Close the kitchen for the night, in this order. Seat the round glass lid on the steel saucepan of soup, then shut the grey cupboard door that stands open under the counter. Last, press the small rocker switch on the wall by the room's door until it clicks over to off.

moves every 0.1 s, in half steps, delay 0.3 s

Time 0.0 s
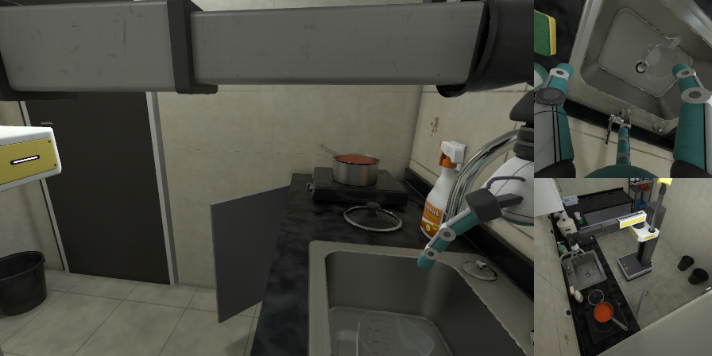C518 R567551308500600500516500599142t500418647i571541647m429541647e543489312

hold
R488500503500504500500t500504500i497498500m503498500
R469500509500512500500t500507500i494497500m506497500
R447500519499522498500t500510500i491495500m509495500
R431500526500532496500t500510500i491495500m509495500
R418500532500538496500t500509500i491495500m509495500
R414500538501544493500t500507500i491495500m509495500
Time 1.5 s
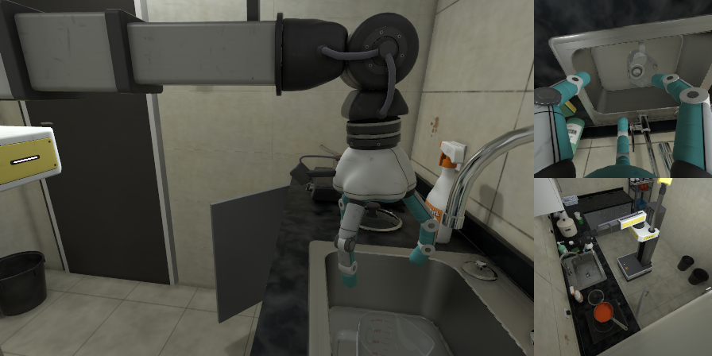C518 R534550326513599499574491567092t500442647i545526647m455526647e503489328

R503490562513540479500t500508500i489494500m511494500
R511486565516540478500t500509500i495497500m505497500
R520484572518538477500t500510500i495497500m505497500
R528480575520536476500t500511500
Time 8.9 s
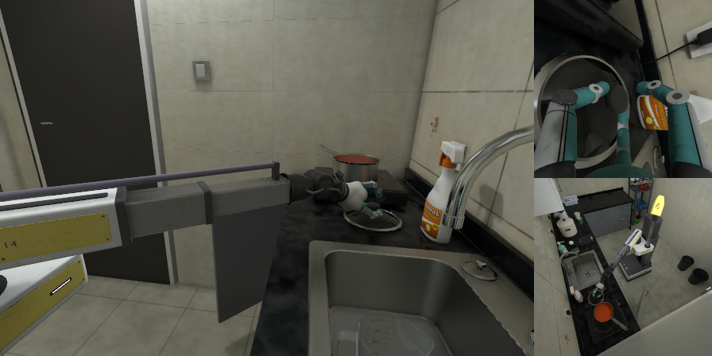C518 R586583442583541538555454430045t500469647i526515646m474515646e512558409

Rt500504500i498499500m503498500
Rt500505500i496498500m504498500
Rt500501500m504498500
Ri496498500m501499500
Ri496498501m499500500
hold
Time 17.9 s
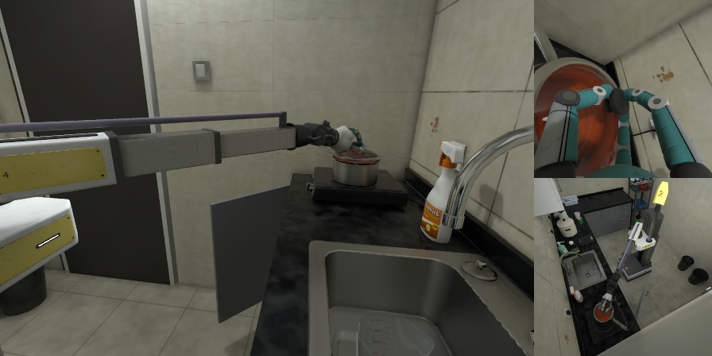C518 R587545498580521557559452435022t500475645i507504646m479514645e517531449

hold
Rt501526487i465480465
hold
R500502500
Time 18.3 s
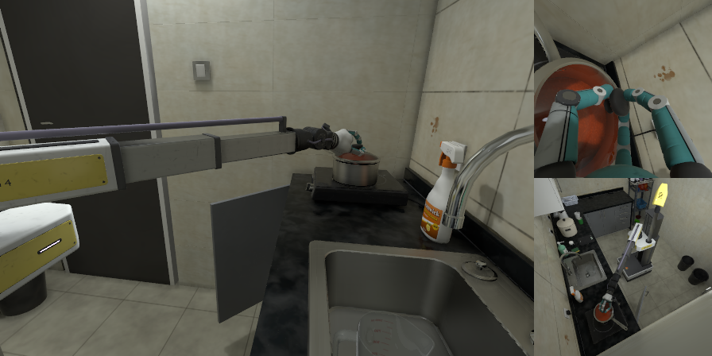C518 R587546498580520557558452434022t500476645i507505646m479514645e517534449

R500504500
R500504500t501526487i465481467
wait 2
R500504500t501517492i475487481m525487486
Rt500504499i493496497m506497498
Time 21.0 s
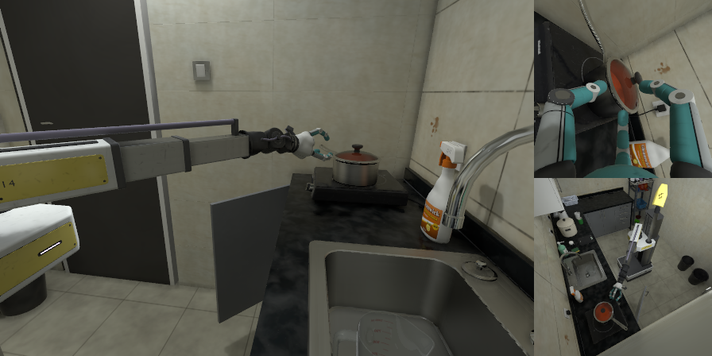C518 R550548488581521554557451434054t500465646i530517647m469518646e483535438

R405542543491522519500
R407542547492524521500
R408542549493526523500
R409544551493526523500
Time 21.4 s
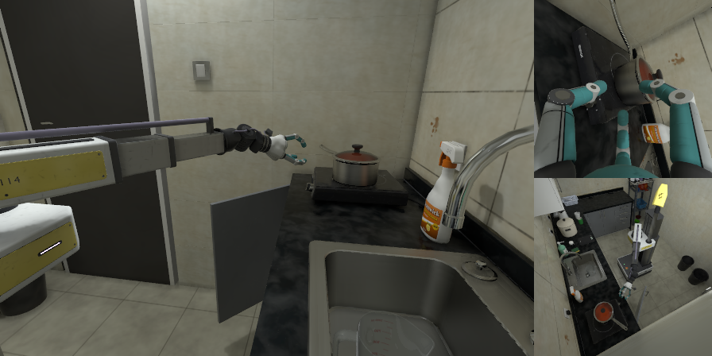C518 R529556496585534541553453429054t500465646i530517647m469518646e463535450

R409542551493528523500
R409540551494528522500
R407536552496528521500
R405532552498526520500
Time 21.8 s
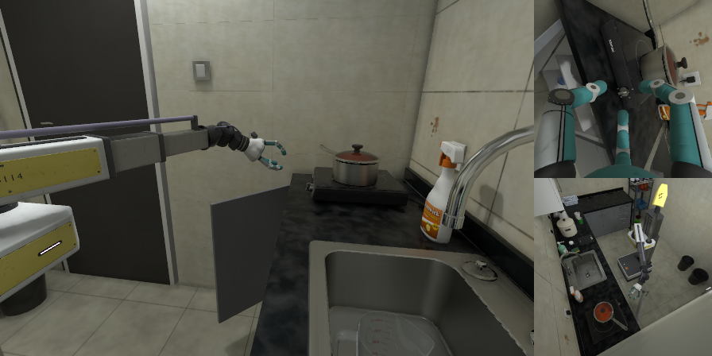C518 R510565506585548523546456422054t500465646i530517647m469518646e446535468

R405526552499524518500
R405520552499522513500
R405512552500518509500
R412508547500512504500
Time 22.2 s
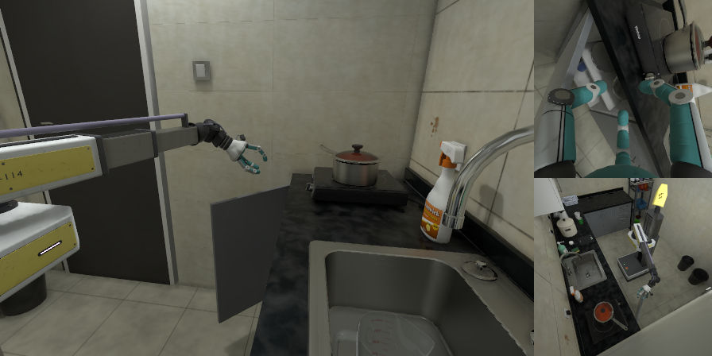C518 R490572516580560505535460415054t500465646i530517647m469518646e432535488

R424502540499508503500
R443500529500506500500
R461500521
R480500509
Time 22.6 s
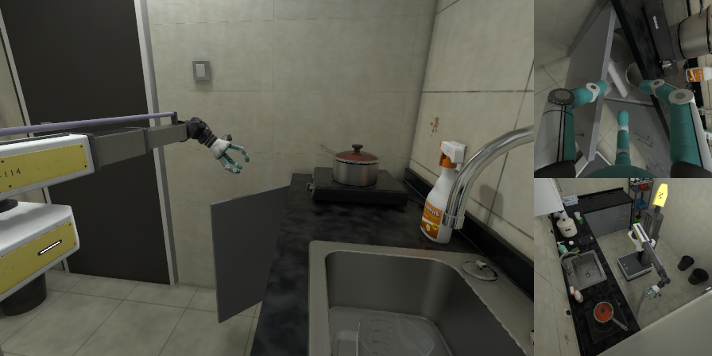C518 R470574526576564496527462412054t500465646i530517647m469518646e417535503

hold
R500500500
hold
R500502500
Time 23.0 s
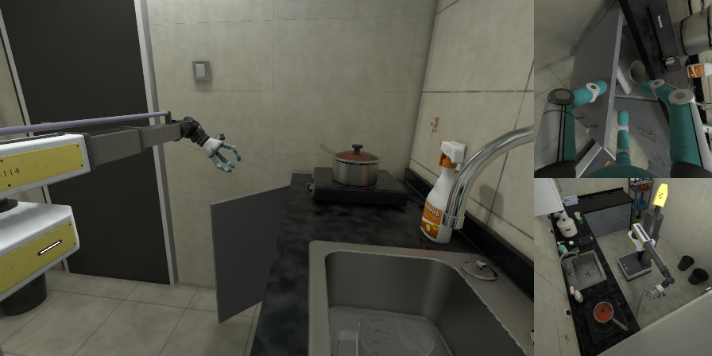C518 R463574529576564494526462411054t500465646i530517647m469518646e409535509

R502506499
R502514499e500514500
R500524500e500524500
R500536500e500536500
R500544500e500542500
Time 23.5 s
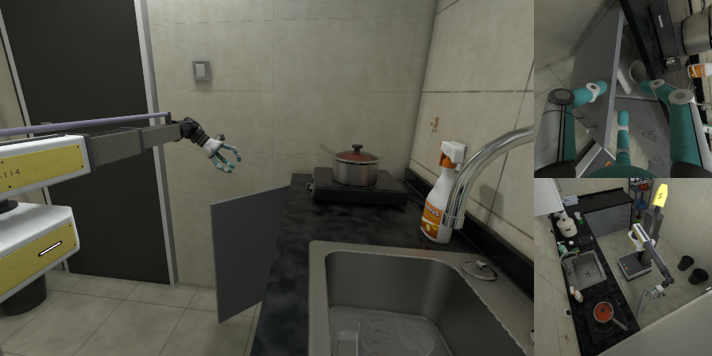C518 R463575530576564495526462411054t500465646i530517647m469518646e409535509

R500552500e504546500
R500560500e506546499
R500556500e504546500
R500554500e503546501
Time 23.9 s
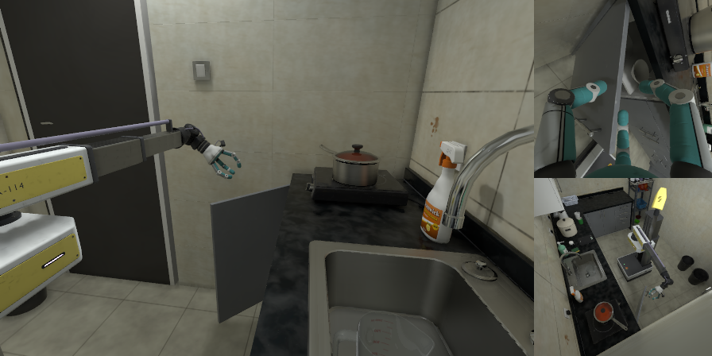C518 R463583530576564495526462411054t500465646i530517647m469518646e409542509

R500550500e500546500
R500554500e502546499
R500554500e502546499
R499552498e502546499
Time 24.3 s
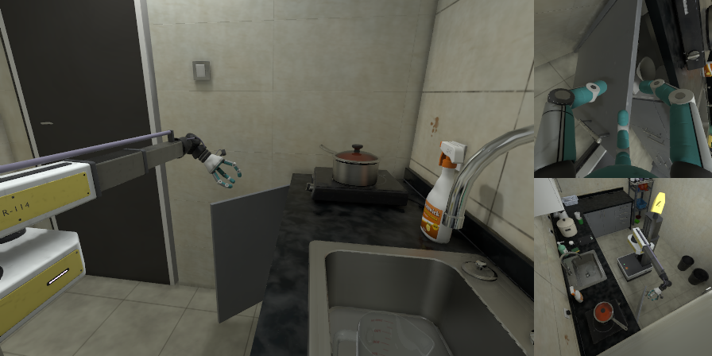C518 R463594530575566495526463411054t500465646i530517647m469518646e410552509

R499550498e500546500
R500550500e500546500
R500554500e503546501
R500552500e503546501
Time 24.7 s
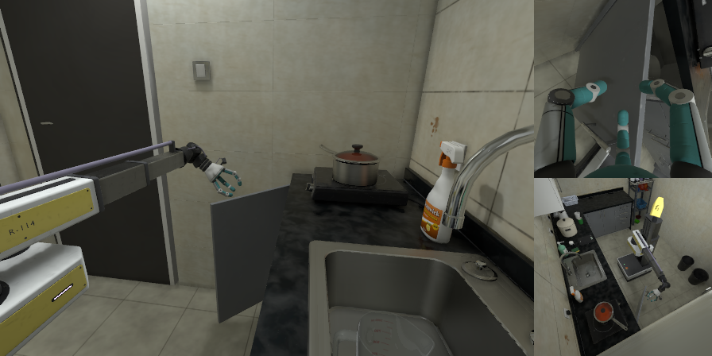C518 R463604529575566495526463411054t500465646i530517647m469518646e410562509

R500552500e500546500
R500550500e500546500
R500552500e500546500
R500554500e502546499
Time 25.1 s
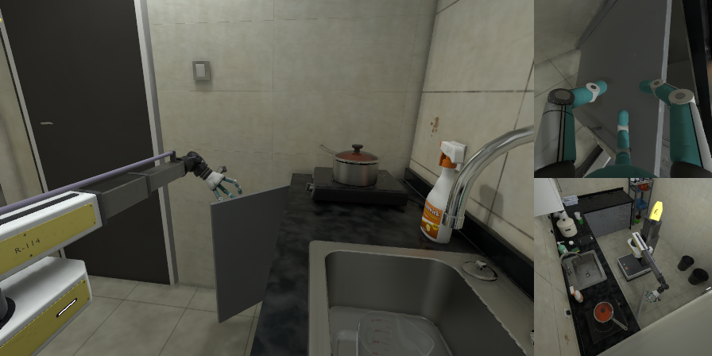C518 R463614530575566495526463411054t500465646i530517647m469518646e410572509

R500552500e500546500
R500546500e498546501
R500538500e496546500
R500530500e496534500
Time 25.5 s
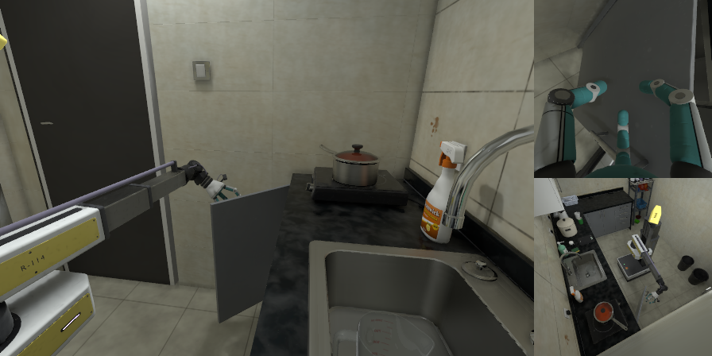C518 R463624530575566495527463411054t500465646i530517647m469518646e410582509

R499516498e500518500
hold
hold
hold
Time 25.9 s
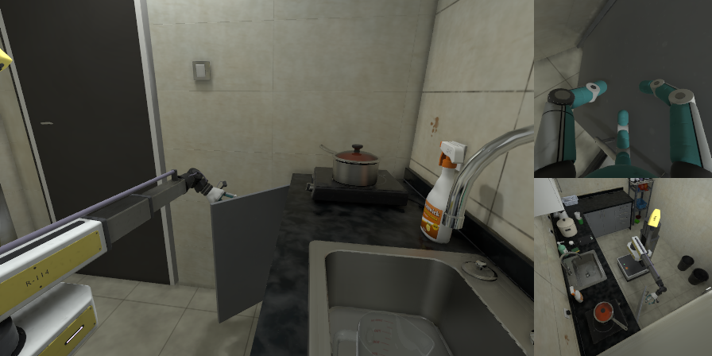C518 R463631530576564495526462411054t500465646i530517647m469518646e409591509

hold
R506500493t500502500i498498500m502499500
R511500486t500505500i496497500m504498500
R518500472i496497500
R527500462500498500500t500505500i495498500m504498500
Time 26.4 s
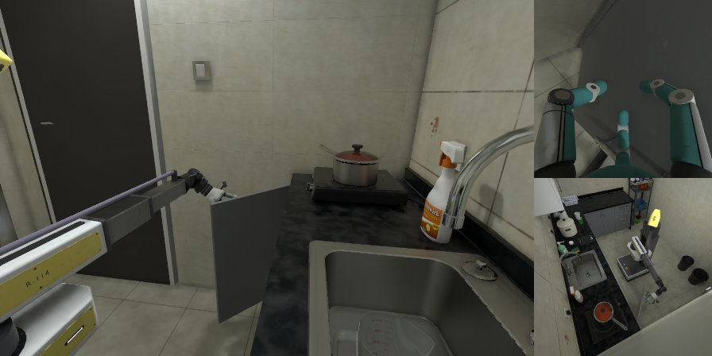C518 R463631529576564495526462411054t500465646i530517647m469518646e409592509

R534500448t500505500i495498500m504498500
R542500440500496500500t500505500i495498500m504498500
R548500435500496500500t500505500i496497500m504500500
R550500435500494500500t500505500i496498500m504499500
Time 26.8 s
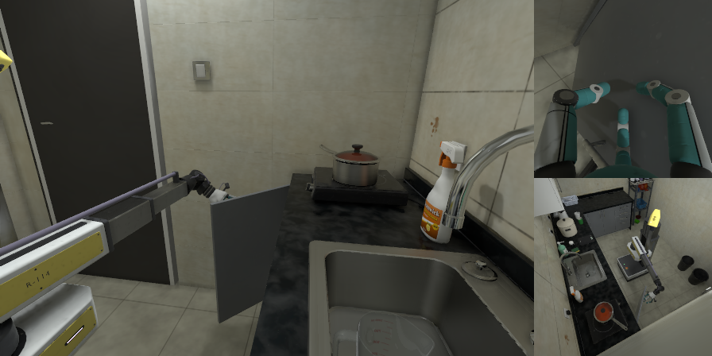C518 R468631523576564495526462411043t500471646i525515647m473515646e412592504

R552500438500494500500t500504500i496498500m504498500
R552498440500492500500t500505500i495498500
R557498445500492500500t500505500i495499500m503498500
R559498446500492500500i495498500m504498500
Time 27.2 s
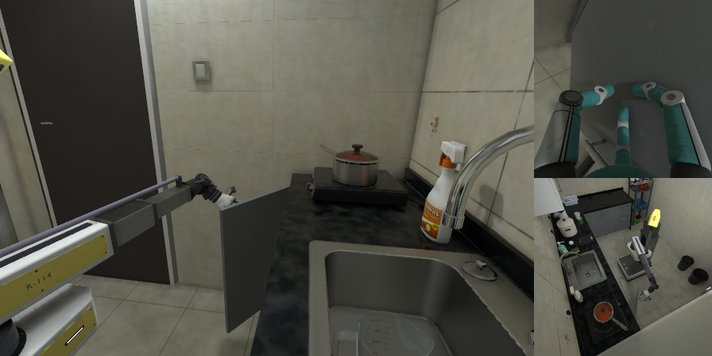C518 R476632512576565497529462412033t500476646i521512647m477513646e420592490

R563500449500494500500t500505500i496498500
R564500452500494500500t500505500i496498500m504498500
R566500456500492500500i496499500m504498500
R567498460500492500500t500505500i496499500m504498500
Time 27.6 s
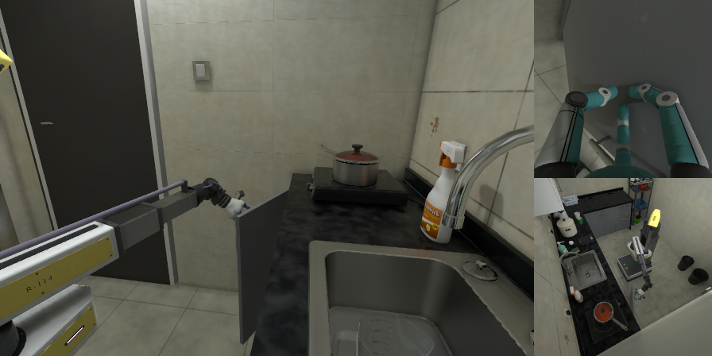C518 R490632499576565502535462414021t500482646i515508646m482511646e430592477

R571498463499492498500t500505500i496498500m504498500
R571498467500492500500i496498500m504497500
R566500471500494500500t500505500i496498500m504497500
R559500476500494500500t500505500i496498500m504497500
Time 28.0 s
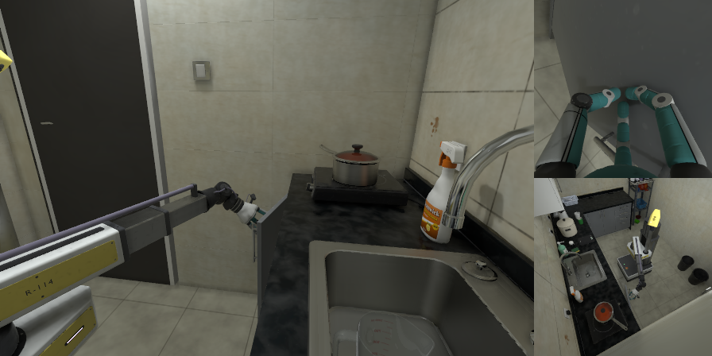C518 R502632491576565506539462416012t500487646i511506646m485509646e442592466

R548498481i496498500m504498500
R537498486502496499500i496498500m504498500
R531498491500496500500m504498500
R531498491m505497500
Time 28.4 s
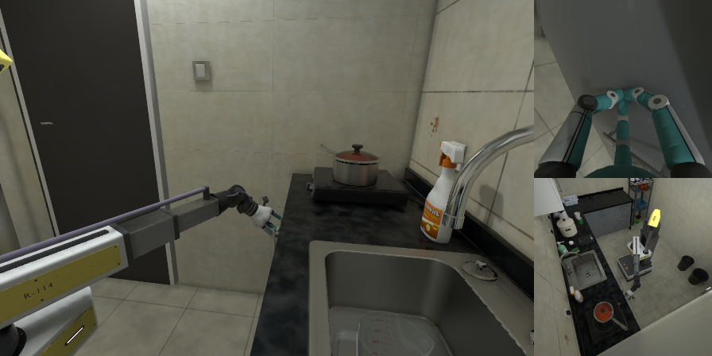C518 R517632484576565510543462418002t500493647i507504647m490506647e454592459

R527500492500498500500t500504498i495496497m503498498
R520500496t500506497i493495496m505497496
Rt500507497
R510500498m506498497
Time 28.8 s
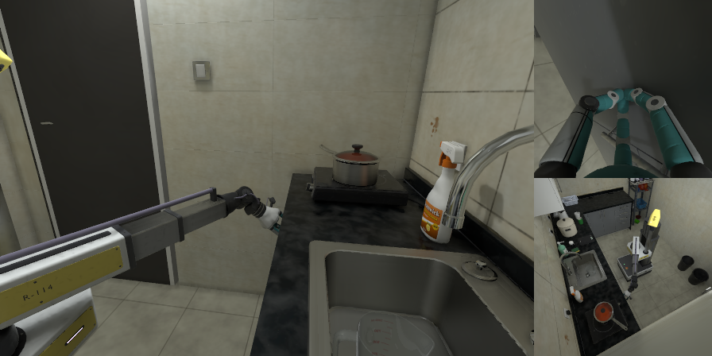C518 R524631482576564511545462419000t500493648i506504648m492504648e461592456

Rt500506497i495498498
R510500498500500500500
R508500499i496499498
R500500500t500506497
R485502506500502500500t500505497i496500498m505498498
R464502518
R440500533i495498497m505498497
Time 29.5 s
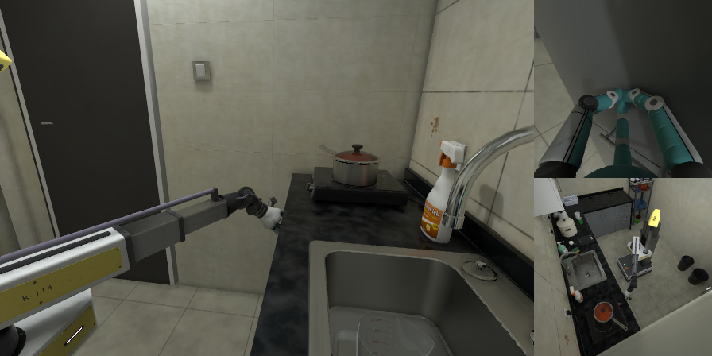C518 R525631482576564512546462420000t500492648i504502646m492503647e462592456

R426502550501494502500
R420502566501484502500
R423502577501476502500i495498497
R427500582503470501500
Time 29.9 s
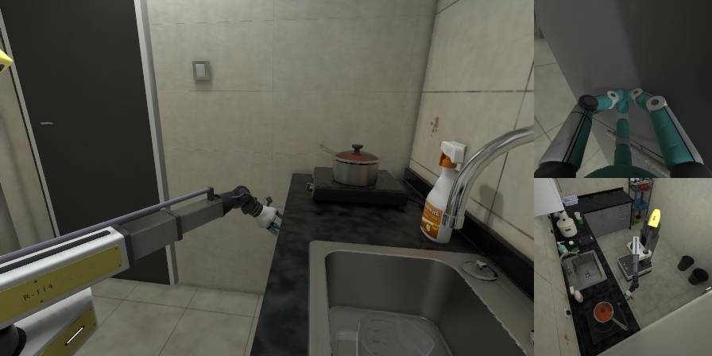C518 R518631485576564512545462419000t500493647i505504647m492504647e456592459

R431500582505468502500
R434498579504466500500
R434494579505464498500
R433490582507464497500t500503498
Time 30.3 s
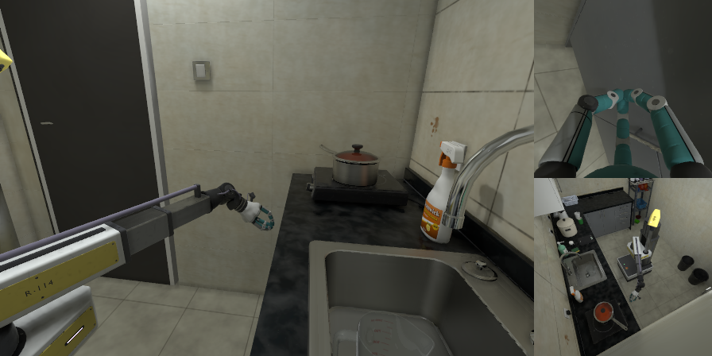C518 R502632501572565524557463427000t500493647i505504647m492504647e444592466

R430488581507464497500
R430486579508464494500i496498498
R428480575510464493500
R428478575512466493500
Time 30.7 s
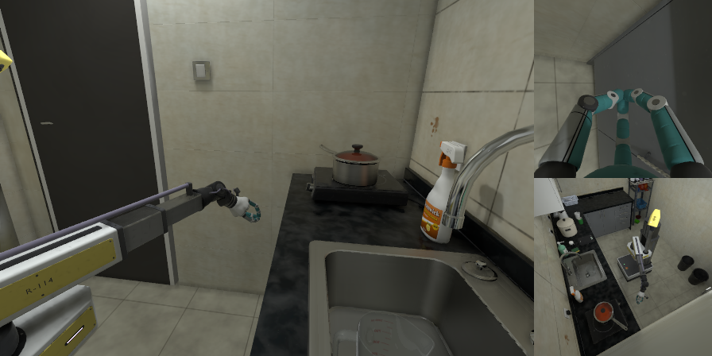C518 R487631519564563543573465442000t500493647i505504647m492504647e435592470

R426474571513468490500
R426470570515468489500
R424464566517470488500
R425460563518472486500
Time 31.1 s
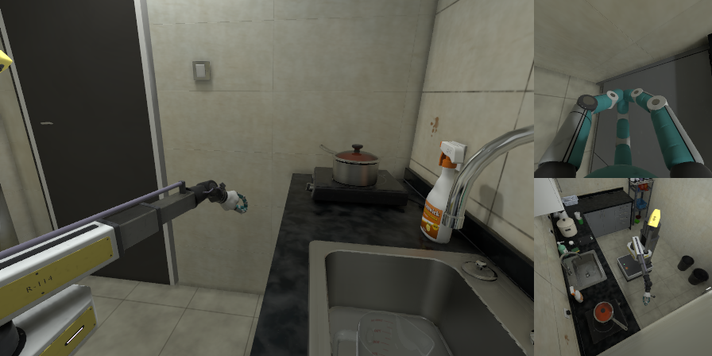C518 R472627535554557562584464460000t500493647i506504647m493504646e428592475

R424456561520472485500
R425452559521474484500
R426444554525478483500
R429438548528482484500
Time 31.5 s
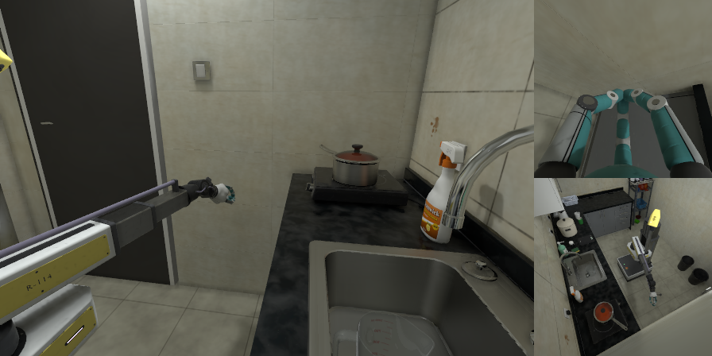C518 R456620550543545578588460475000t500493647i506504647m493504646e419592479

R437432541530484485500
R445428535532488484500
R455424526535492485500
R460422519536494488500
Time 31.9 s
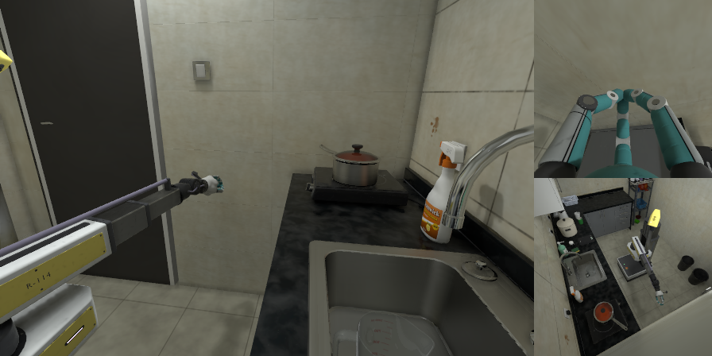C518 R440608562533526591587454482000t500493647i506504647m493504646e411592483

R463420514537496490500
R460420509537494490500
R460422502537494490500
R459424496536496488500
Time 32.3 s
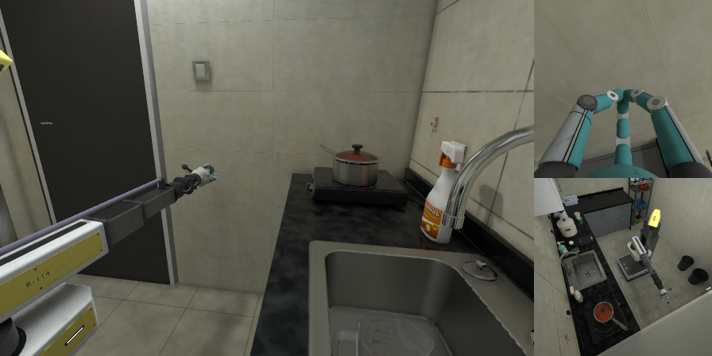C518 R430592568529500596583450475000t500493647i506504647m493504646e405592485

R462432493533496490500
R468442492529496492500
R477456493522498495500
R484470494516498497500
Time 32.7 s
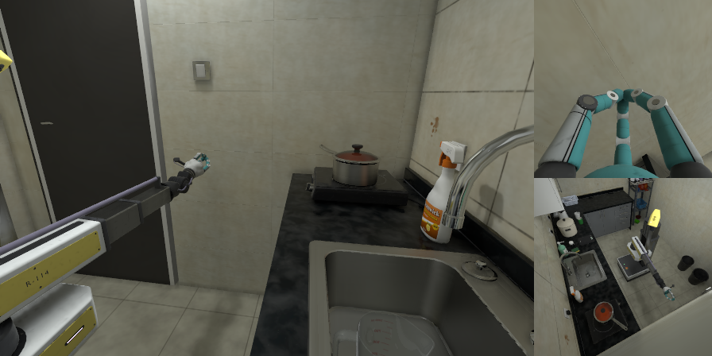C518 R421575569524473593580452465000t500493647i506504647m493504646e400592487

R491484495
Ri496499498
Rt500503498
hold
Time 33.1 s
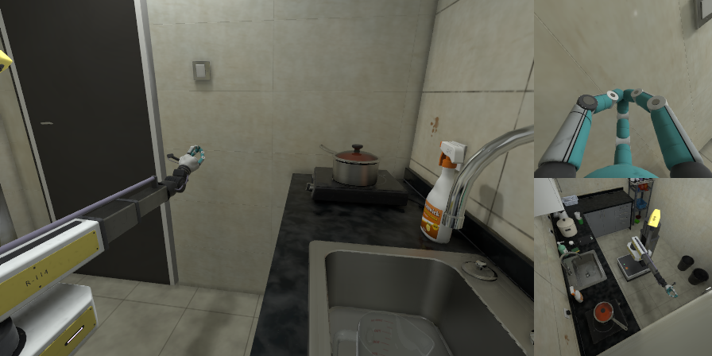C518 R416566567521457588579455459000t500493647i506504647m493504646e397592489

hold
R502496499
R502488499e500490500
R500480500e500480500
R500472500e500472500
R500464500e500466500
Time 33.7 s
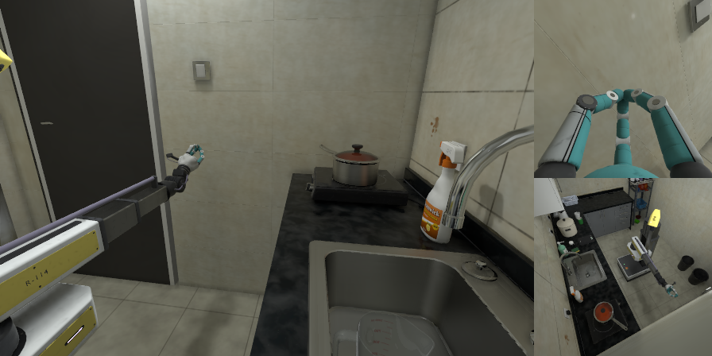C518 R415565567521456587579455459000t500493646i506505647m493504646e397592489

R500456500e500460500
R500450500e501456502
R500444500e501454502
R500440500e502454504
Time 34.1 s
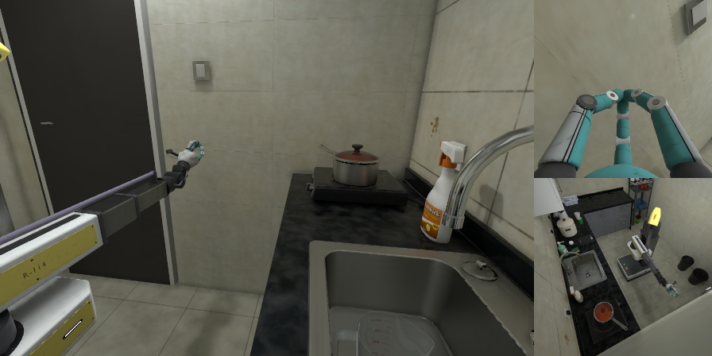C518 R416559567521456588579455459000t500493646i506505647m493504646e397586489

R499442498e501454502
R499448498e500454500
R500448500e500454500
R500448500e501454502
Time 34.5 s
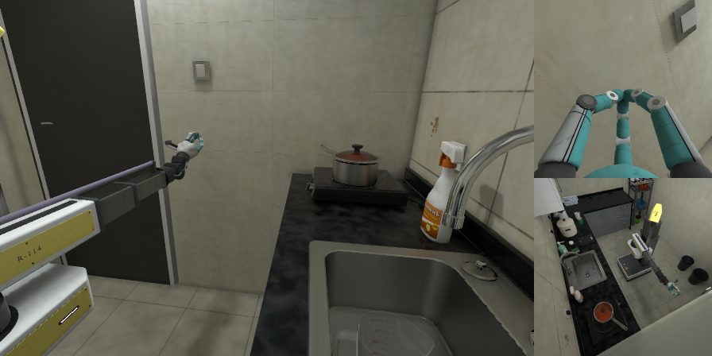C518 R416548567520455587579456458000t500493646i506505647m493504646e397576489

R500448500e501454502
R500448500e500454500
R500448500t500504499e501454502
R500448500e500454500
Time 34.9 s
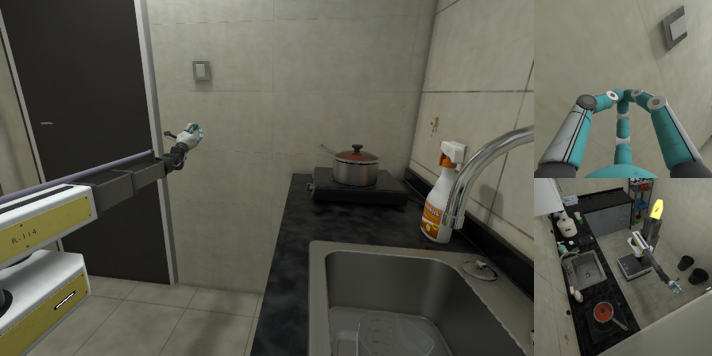C518 R416538567520455587579456458000t500493646i506505647m493504646e397566489

R500448500e500454500
R500446500t500504498e500454500
R499446498e500454500
R499446498m505497498e500454500
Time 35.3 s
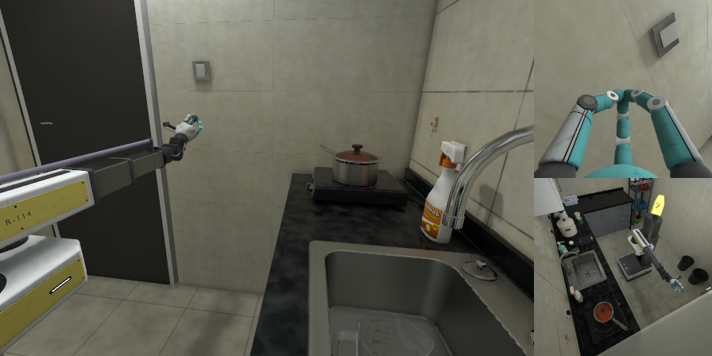C518 R415528567520455587579456458000t500493647i506505647m493504646e397556489

R500448500e500454500
R500448500e501454502
R500450500e500454500
R500450500e500454500
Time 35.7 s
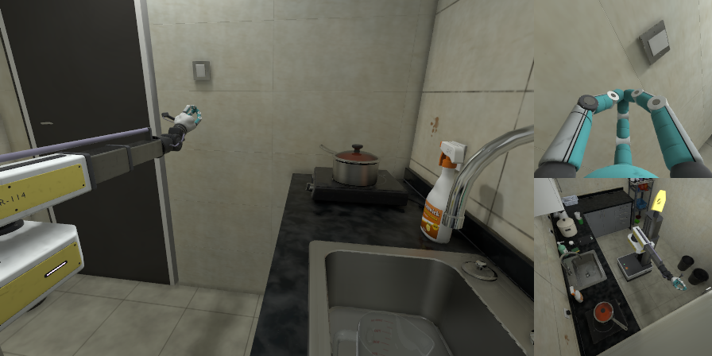C518 R415518567520454587579456458000t500493647i506505647m493504646e397546489

R500448500e500454500
R500448500i495498497e500454500
R499448498e500454500
R500448500e500454500
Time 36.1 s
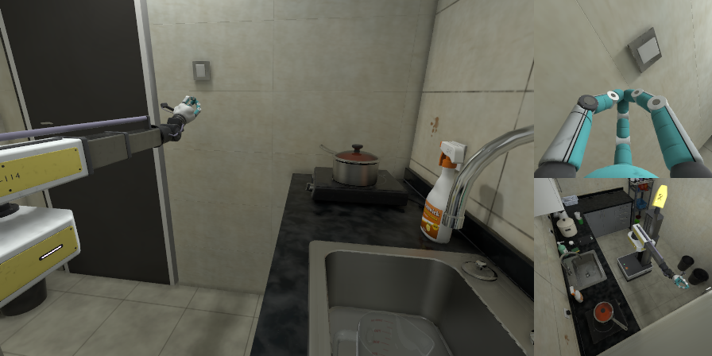C518 R415508567520455587579456458000t500493647i506505647m493504647e397536489

R500448500e500454500
R500448500e501454502
R501448497i495498498e500454500
R499452498e499454498
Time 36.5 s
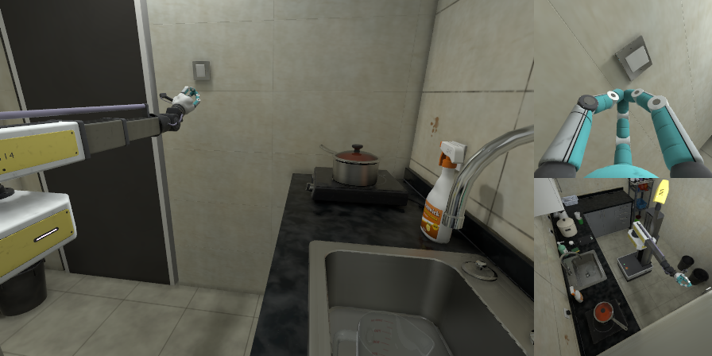C518 R415498567520455587579456458000t500493647i506505647m493504647e397526489

R500460500e498454496
R500470500e499466498
R500482500e500480500
R500492500e500492500
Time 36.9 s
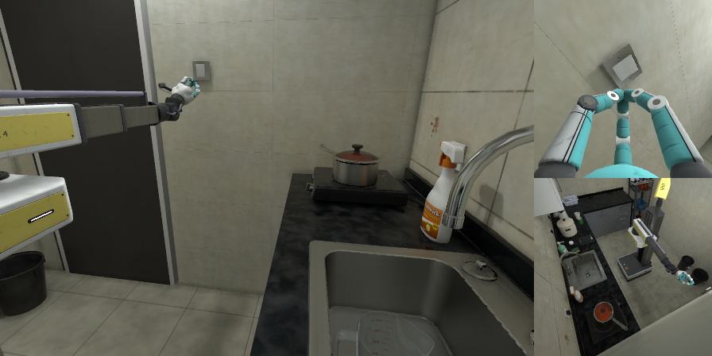C518 R415489567521455587579456458000t500493647i506505647m493504647e397516489

hold
hold
hold
R503494507504500498500
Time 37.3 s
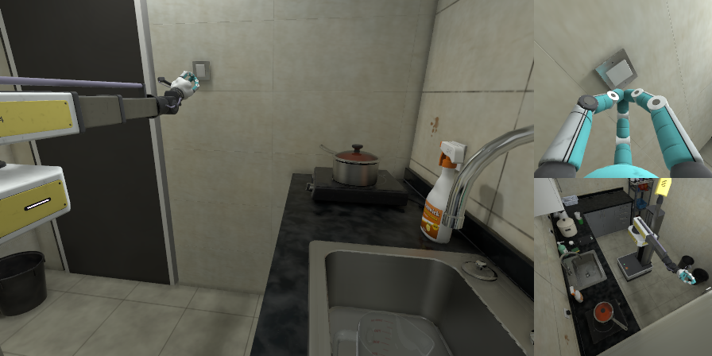C518 R415484567521456588579455459000t500493647i506505647m493504647e397511489

R505486515507500497500
R506476528514500496500
R506470534518500496500
R509466540520500496500
R509466542520500496500
